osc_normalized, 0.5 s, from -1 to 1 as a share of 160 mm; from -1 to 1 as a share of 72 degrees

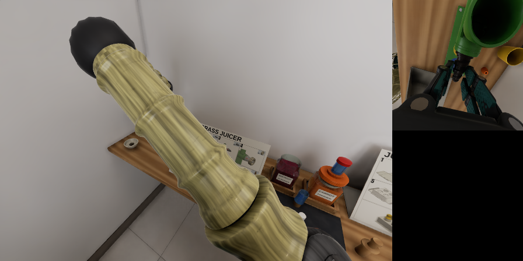R 795 -422 152, -11 -3 -99, 34 -94 -1, 28. Base. Head -39 34. Camera 119 -56 636, 64 -52 -56, -63 -78 0

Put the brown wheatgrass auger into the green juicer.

[0.071, 0.025, 0.002, 0.000, 0.000, 0.000, 1.00, 0.000, 0.000, 0.000, 0.000, 0.000]
